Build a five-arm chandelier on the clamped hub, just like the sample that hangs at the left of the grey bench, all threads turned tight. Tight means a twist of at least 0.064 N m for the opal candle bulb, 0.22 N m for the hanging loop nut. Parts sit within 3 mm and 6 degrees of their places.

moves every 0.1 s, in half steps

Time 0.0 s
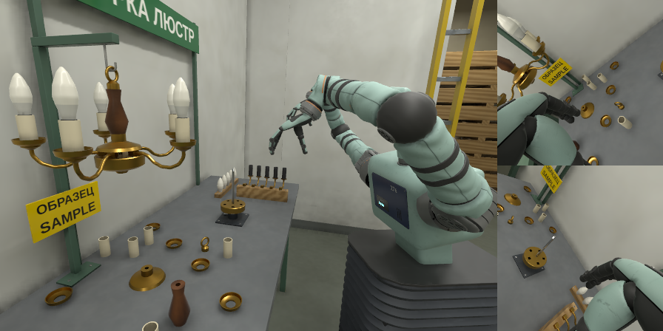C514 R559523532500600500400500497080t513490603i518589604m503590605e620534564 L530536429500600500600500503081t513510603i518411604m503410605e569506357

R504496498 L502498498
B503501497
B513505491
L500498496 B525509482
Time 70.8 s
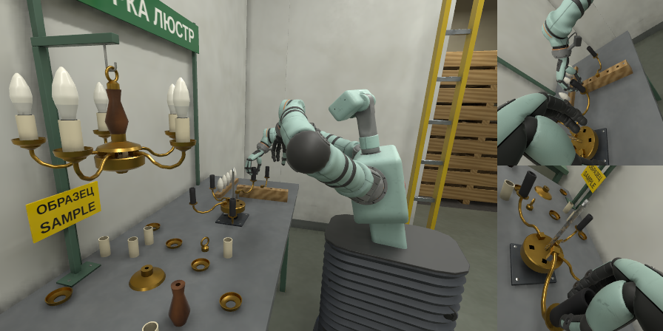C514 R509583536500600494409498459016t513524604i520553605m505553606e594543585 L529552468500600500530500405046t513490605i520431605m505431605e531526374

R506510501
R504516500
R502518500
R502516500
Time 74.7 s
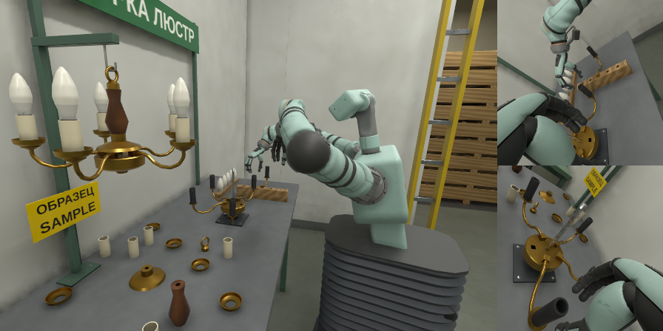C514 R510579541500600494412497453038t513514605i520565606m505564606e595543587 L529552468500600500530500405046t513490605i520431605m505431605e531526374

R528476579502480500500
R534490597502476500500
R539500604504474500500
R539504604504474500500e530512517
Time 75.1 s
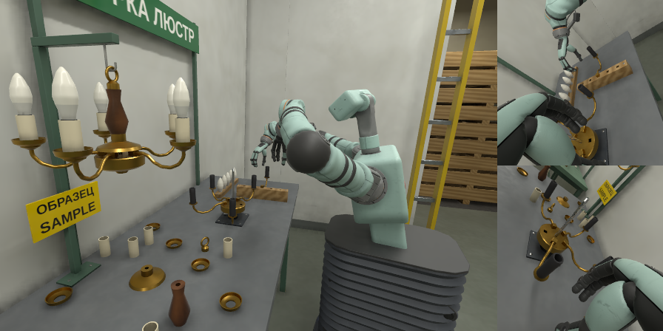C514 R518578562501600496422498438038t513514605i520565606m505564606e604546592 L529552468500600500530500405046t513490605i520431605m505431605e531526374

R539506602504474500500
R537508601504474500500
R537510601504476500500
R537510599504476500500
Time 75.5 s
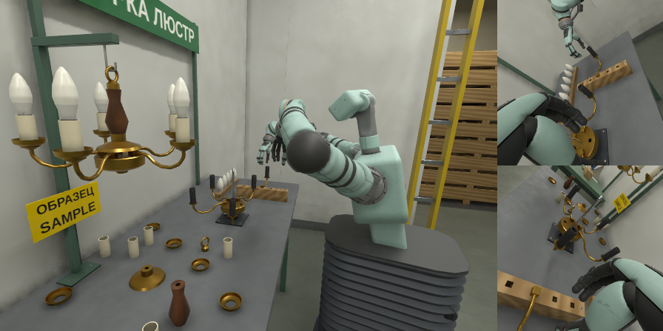C514 R525580585500600498435499424038t513514605i520565606m505564606e609549595 L529551468500600500530500405046t513490605i520431605m505431605e531526374

R535510585504478500500
R529510567502482500500
R521508544502488500500
R513506525502494500500
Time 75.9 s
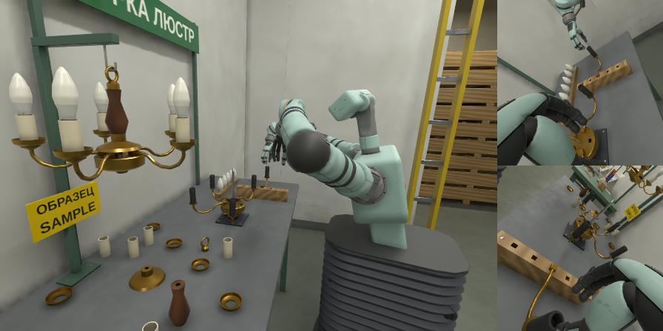C514 R531582598500600499445499416038t513514605i520565606m505564606e608551595 L529551468500600500530500405046t513490605i520431605m505431605e531526374

R507502511e490512497
hold
R502498498502500500500
hold
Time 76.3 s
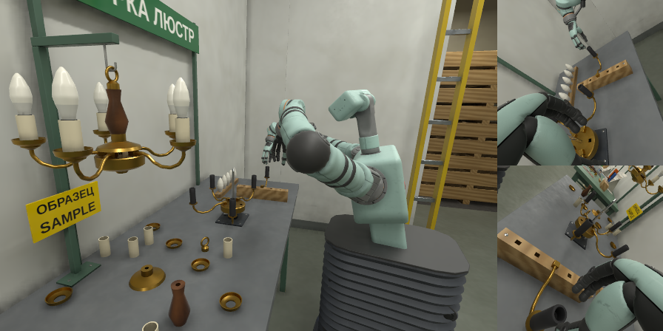C514 R531583599500600500445500416038t513514605i520565606m505564606e608553595 L529551468500600500530500405046t513490605i520431605m505431605e531526374

R502498498
R502510498
R502526498e494528499
R502542498
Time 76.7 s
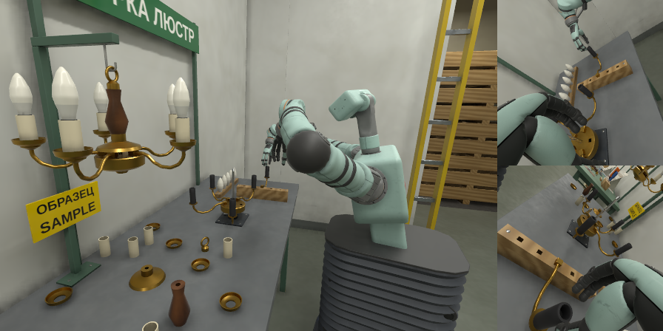C514 R531587599500600500445500416038t513514605i520565606m505564606e608555595 L529551468500600500530500405046t513490605i520431605m505431605e531526374

R502552498
R504548500
R504534500
R502518498
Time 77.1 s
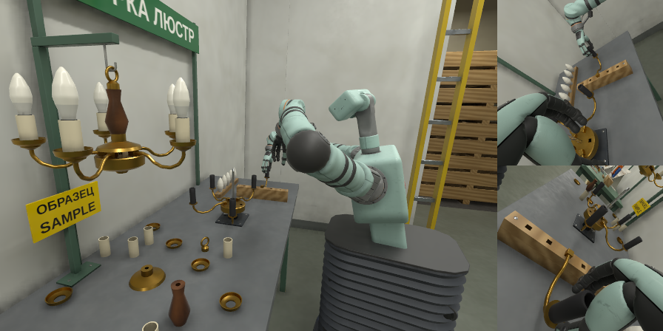C514 R531597599500600500445500416038t513514605i520565606m505564606e609561595 L529552468500600500530500405046t513490605i520431605m505431605e531526374

R502502498502498500500
hold
R502496498500500500500t500503500i500497500m501496500
Rt500506500i500495500m501494500
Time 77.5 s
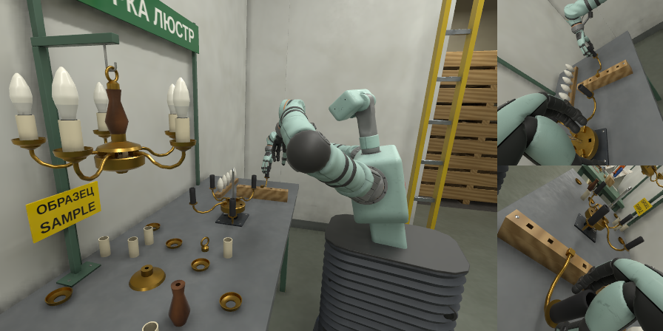C514 R531597599500600500446500416035t513515605i519563606m505562606e609561595 L529551468500600500530500405046t513490605i520431605m505431605e531526374

Ri501494500
Rt500505500i501494500m500494500
Rt500505500i500494500m500494500
Rt500505500i500494500m500494500
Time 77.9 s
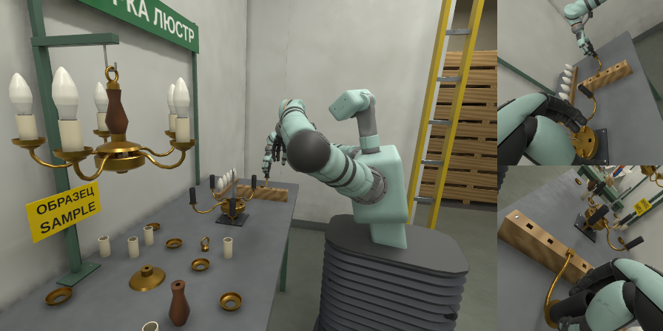C514 R531597599500600500446500416022t513521605i520556606m506555606e609561595 L529551468500600500530500405046t513490605i520431605m505431605e531526374

Rt500505500i500494500m500493500
Rt500501500i500498500m500498499
Rt500507498i499496499m500496498
Rt501513496i499494497m499493496
Rt502517494i498492497m499491496
R504492498
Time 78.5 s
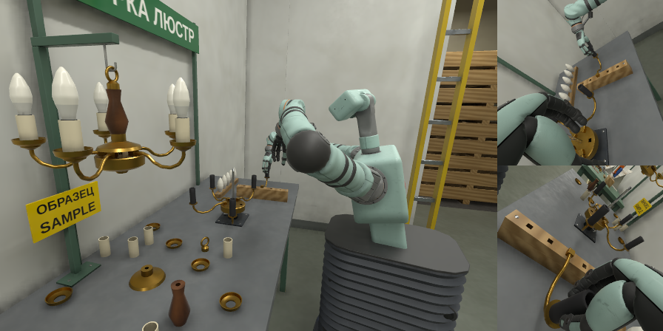C514 R531597599500600500446500416017t513524604i520554605m505553606e609561595 L529552468500600500530500405046t513490605i520431605m505431605e531526374

R504484498t502516495i498491497m500490496
R502476500i499490497
R502470500
R502466500
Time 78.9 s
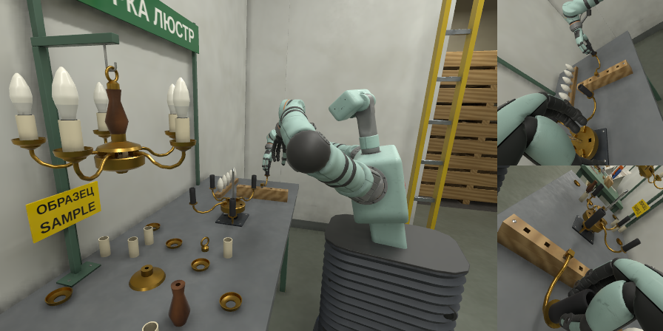C514 R531593599500600500446500416017t513524604i520554605m506553606e609560595 L529551468500600500530500405046t513490605i520431605m505431605e531526374

R502464500
R502464498
R504470498
R504482498
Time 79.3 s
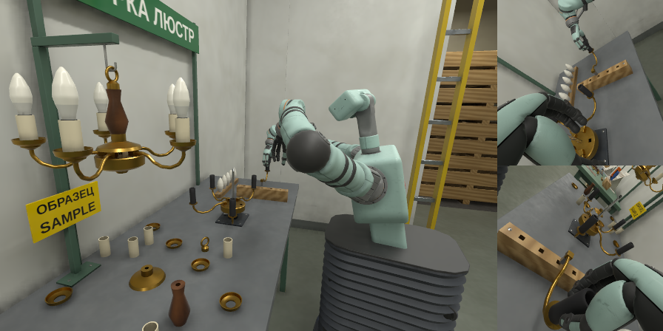C514 R531586599500600501446501416017t513524604i521554605m506553606e608556595 L529551468500600500530500405046t513490605i520431605m505431605e531526374

R502492498
hold
hold
hold
hold
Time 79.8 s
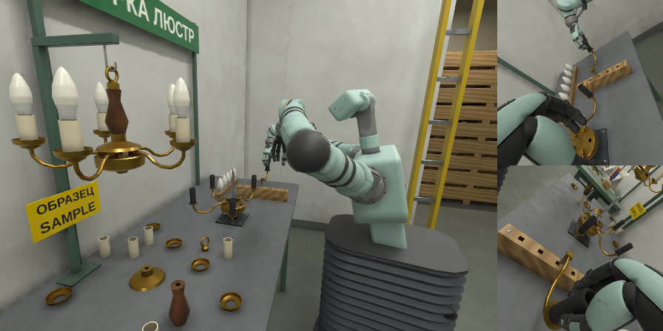C514 R531586599500600501446501416017t513524604i521554605m506553606e608556595 L529552468500600500530500405046t513490605i520431605m505431605e531526374

R504496496
hold
hold
hold
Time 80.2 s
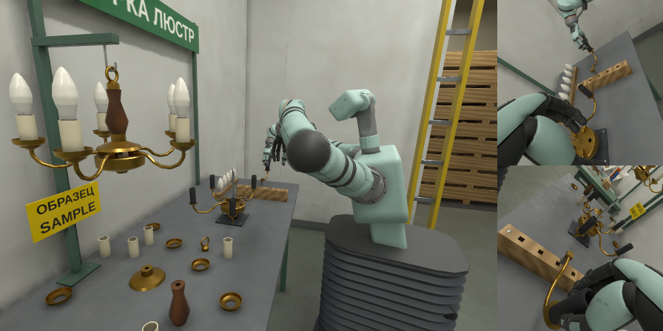C514 R531586599500600501446501416017t513524604i521554605m506553606e608556595 L529551468500600500530500405046t513490605i520431605m505431605e531526374

R509494487500504500500
R516490476500510500500
R528486457500520500500
R538482438498526500500
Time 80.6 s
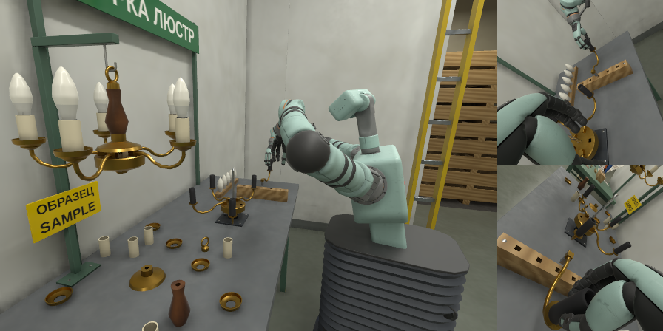C514 R535585592501600501437501422016t513524604i521554605m506553606e615556597 L529552468500600500530500405046t513490605i520431605m505431605e531526374

R542480423498532500500
R541478413498536500500
R537478408498536500500
R530478404498536500500
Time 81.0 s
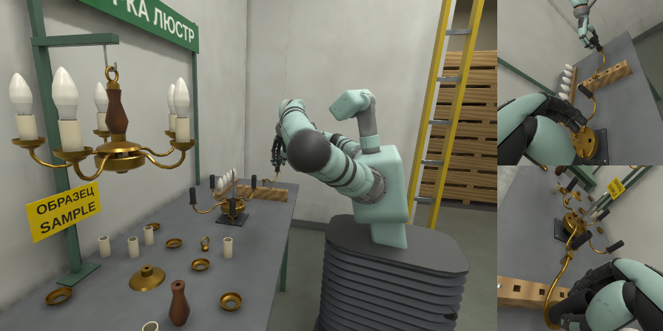C514 R543581573501600501419501442016t513524604i521554605m506553606e630551600 L529551468500600500530500405046t513490605i520431605m505431605e531526374

R526480403498536500500
R520482403498536500500
R514482402498536500500
R508482401498538500500
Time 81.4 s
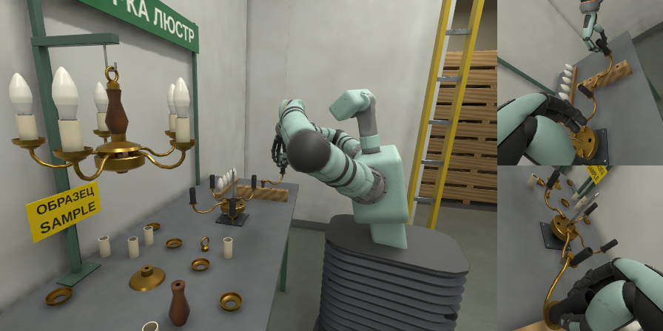C514 R547578552501600501406501467016t513524604i521554605m506553606e631545599 L529551468500600500530500405046t513490605i520431605m505431605e531526374

R499484400498538500500
R494486402498536502500e419466478
R486488403498536502500
R480488404498538500500
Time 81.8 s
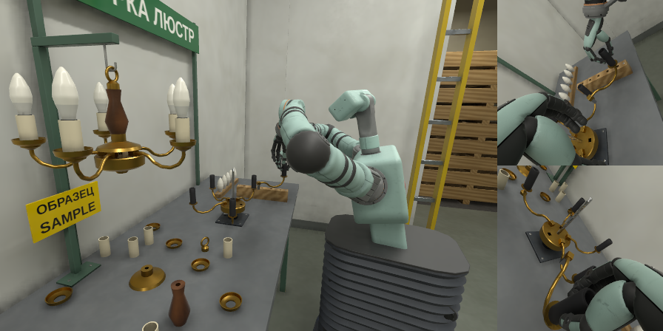C514 R544576531501600501400501494016t513524604i521554605m506553606e614538594 L529552468500600499530499405046t513490605i520431605m505431605e531526374

R472492404498538500500
R466496407498536502500
R462500409498536502500
R459504414498538500500
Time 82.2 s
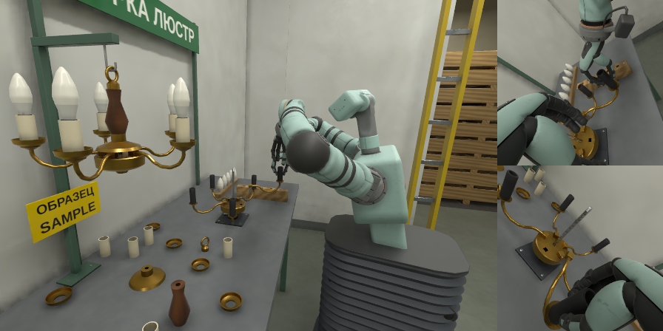C514 R536576510501600500403501522016t513524604i521554605m506553606e591527577 L529552468500600500530500405046t513490605i520431605m505431605e531526374

R457512416498538500500
R461518418498536502500
R470518429498530502500t500516495m499491496
R480518444498524502500
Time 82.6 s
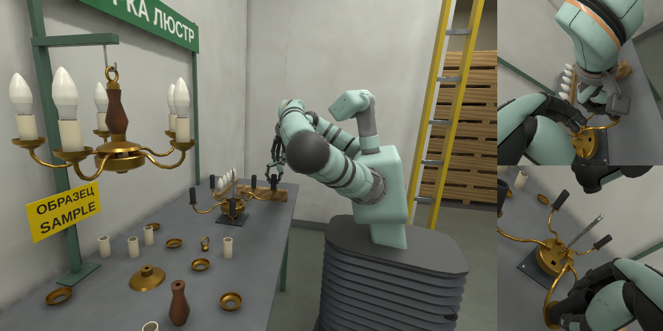C514 R528580494501600500411501546016t513524604i521554605m506553606e576520553 L529552468500600500530500405046t513490605i520431605m505431605e531526374

R490512463498518502500e474506448
R496506478498512502500e483510470
R499502490e493504487
hold
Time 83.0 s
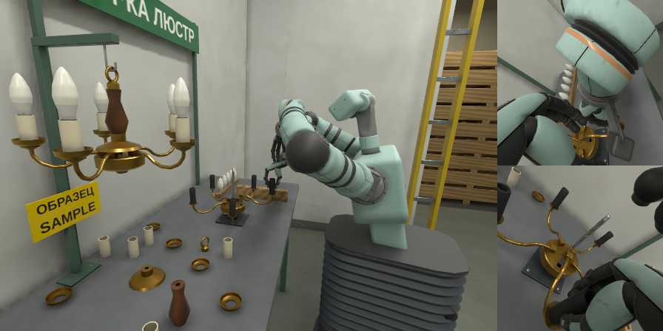C514 R526583489500600500415500552016t513524604i521553605m505553606e573520545 L529552468500600500530500405046t513490605i520431605m505431605e531526375

hold
hold
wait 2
R504496504
hold
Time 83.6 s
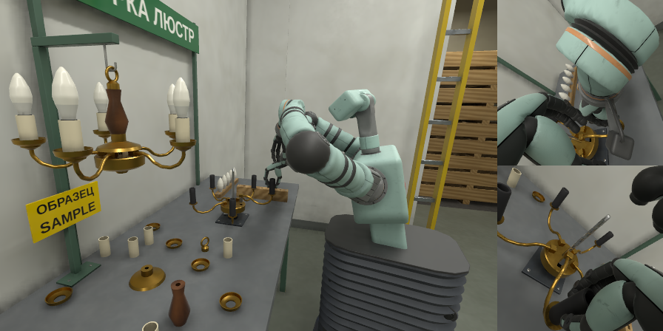C514 R526583489500600500415500552016t513524604i521553605m505553606e573520545 L529552468500600500530500405046t513490605i520431605m505431605e531526374

hold
R502496502
hold
hold
R504500502498502502500
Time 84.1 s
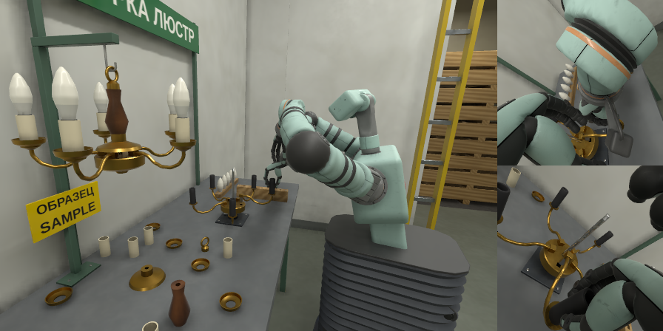C514 R526583490500600499415500552016t513524604i521553605m505553606e573520545 L529552468500600500530500405046t513490605i520431605m505431605e531526374

R506504503498502504500
R506510501
R504514502500500502500
R502518502
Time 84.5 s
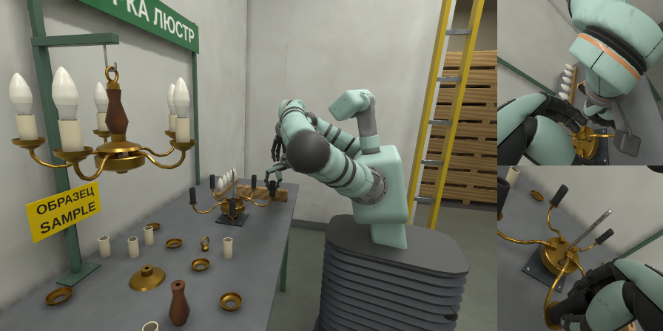C514 R527586490498600499415499553016t513524604i521553605m505553606e572521546 L529552468500600500530500405046t513490605i520431605m505431605e531526374

R502518500
R504510500
hold
hold
hold
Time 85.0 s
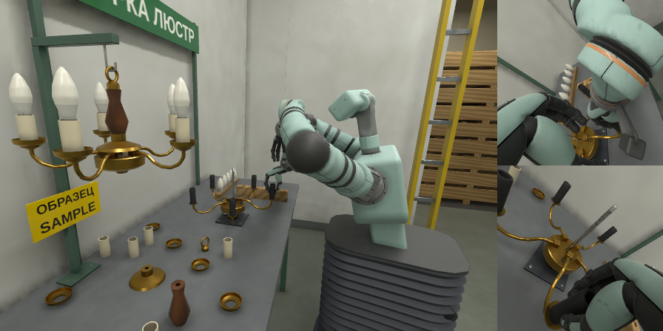C514 R527588490498600499415499553016t513524604i521553605m505553606e572522545 L529552468500600500530500405046t513490605i520431605m505431605e531526374

R502508502
R502518502
R502516500
R502508500
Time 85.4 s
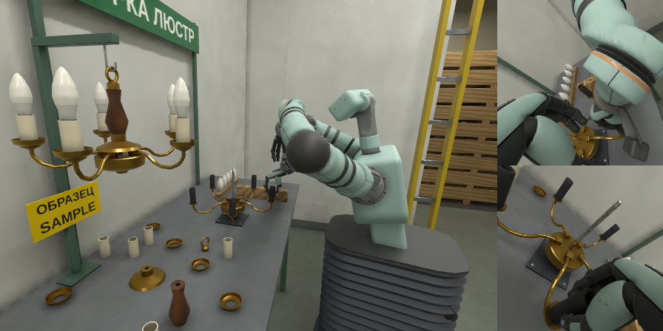C514 R527592490498600499415499553016t513524604i521553605m505553606e571524545 L529552468500600500530500405046t513490605i520431605m505431605e531526374

R502502502
hold
hold
hold
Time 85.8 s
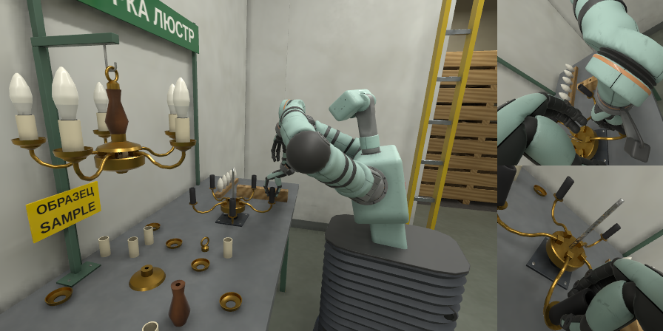C514 R527592490498600499415499553016t512524604i521553605m505553605e570525545 L529552468500600500530500405046t513490605i520431605m505431605e531526374

Rt501508498i499495498m500496498 L491504495500496498500
Rt500501500i500501500m500500501 L478512486502490498500
Rt500499500m500501500 L459524474504482496500
Rt500499500i500502500m500502500 L442536462503474492500
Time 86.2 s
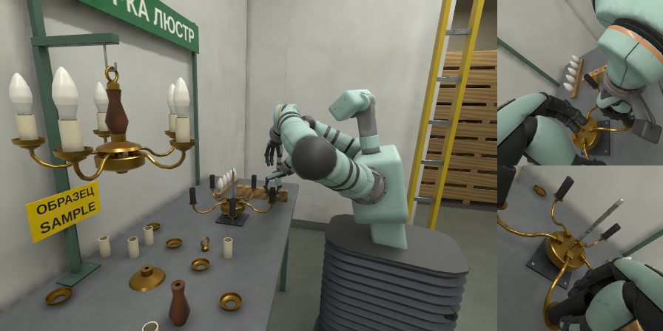C514 R527592490498600499415499553020t512521605i521554605m505554606e570525545 L522556463504600502540500408046t513490605i520431605m505431605e533528371

Rt500499500i500502500m500502499 L429546453503468490500
R502494500t500498500i500503500m500503500 L422550450505466491500
R504484500t500492500i500508500m500509500 L422550450507466491500
R504470502t501497500i500503500m500503500 L422548448507464491500
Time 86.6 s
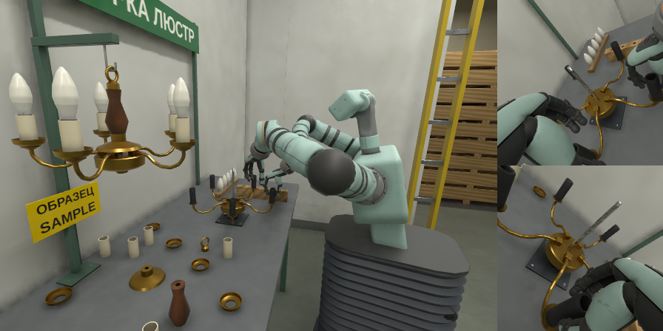C514 R527590490498600499415499553030t512517605i521560605m505560606e571524545 L505568452511599508561500421046t513490605i520431605m505431605e540533363

R502456502t501494500i500506500m500507500 L420548446507464493500
R504448504t500493500i499508500m500508500 L420548446507464493500
R512458519500496500500t500494500e517488528 L422548446509464493500
R520472540500488500500e520506554 L422546444510464495500
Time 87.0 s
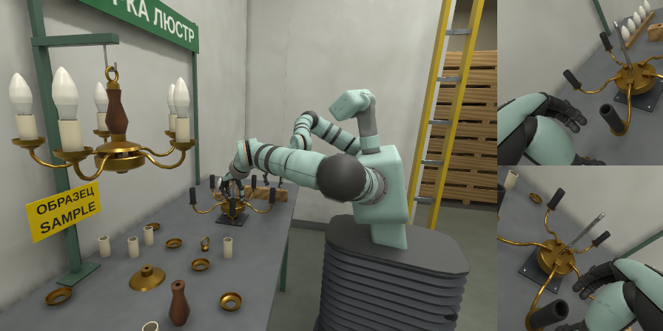C514 R528582492498600499414499551044t512511605i520567605m505568606e574519548 L487579440514597518580500440046t513490605i520431605m505431605e544535360

R531486567500482500500i500502500 L420544444510464495500
R539496588500478500500 L420544446510464495500
R544502598500476498500 L420544446510464497500
R545506600502474498500 L420542444510464499500
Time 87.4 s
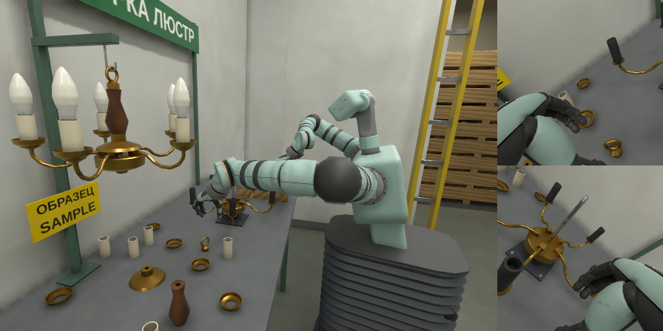C514 R536581512498600498406499535046t513510605i520568605m505568606e585524570 L468589428512595530593499464046t513490605i520431605m505431605e542536360

R545508600502474498500 L419540440510464499500
R546510598502474498500 L420542442512464499500
R546512598502474498500 L418540444512464499500
R545512600502474498500 L418540444512464501500
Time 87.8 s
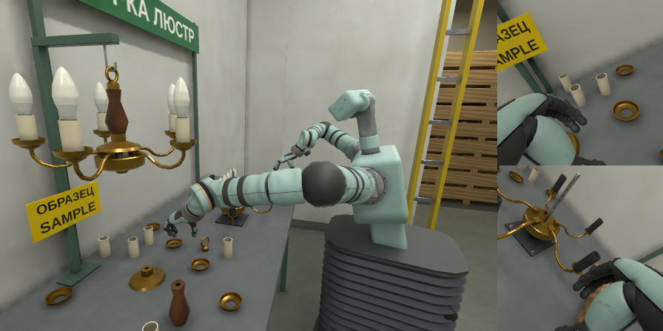C514 R545584533499600499401499515046t513510605i520568605m505568606e608534591 L450599416505591540599499490046t513490605i520431605m505431605e536540363

R545512600500474498500 L418538444512464503500e457520531
R545514600500474500500 L420536446510464503500
R543514600502474500500 L429528453508468503500
R543512600502474498500 L441524460508474503500
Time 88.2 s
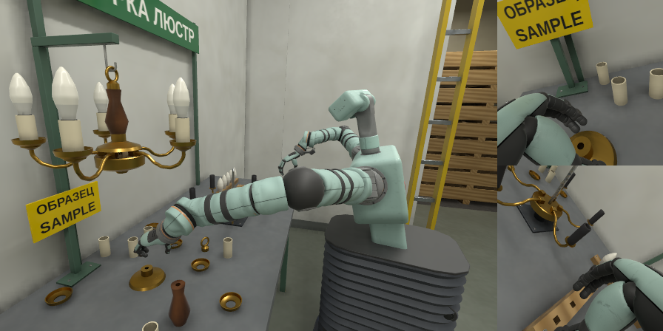C514 R555587555499600499400499495046t513510605i520568605m505568606e638540598 L433607404494588547599499514046t513490605i520431605m505431605e528545369

R542514598502474498500 L461516472506482503500
R542514598502474500500 L476506484502488504500
R544514598502474500500 L489500495
R545514600502474500500
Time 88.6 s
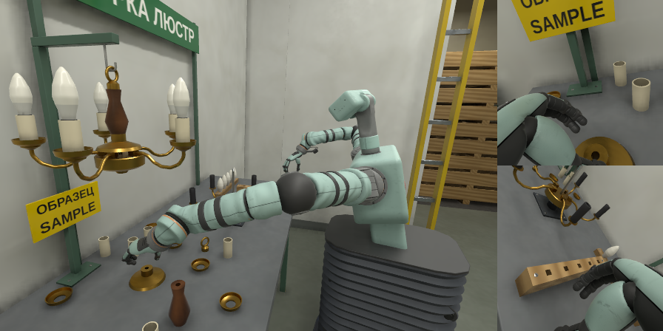C514 R564591577500600499403500476046t513510605i520568605m505568606e657538594 L428609401490587549598500521046t513490605i520431605m505431605e525548372

R545514600502474500500 L502496500500500500500
R546514598502472500500
R546514594502472500500
R548514590502474498500
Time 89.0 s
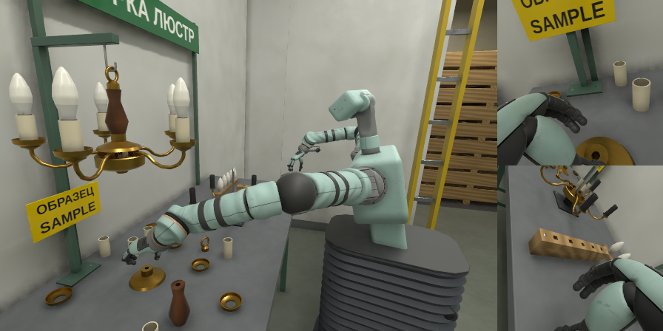C514 R574595598500600499410500457046t513510605i520568605m505568606e663537592 L428609401490587549598500521046t513490605i520431605m505431605e525548372

R544510578502478498500
R537508561502482500500
R526504539502488500500
R519500524502492500500
